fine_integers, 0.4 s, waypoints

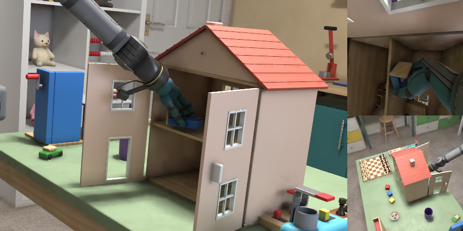R 387 542 842, 56 31 -77, -48 87 1, 40, tips 13 12 104, 17 65 105, 3 66 105. Camera 1268 -304 1085, -73 66 -19, 66 75 10
38670,54158,84239,-6126,23863,2323,4032,1336,1244,10440,1730,6503,10542,348,6568,10503

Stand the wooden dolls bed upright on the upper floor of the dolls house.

38323,57299,82905,-6333,23731,2372,2539,1336,2144,10340,1730,5903,10442,348,6268,10503
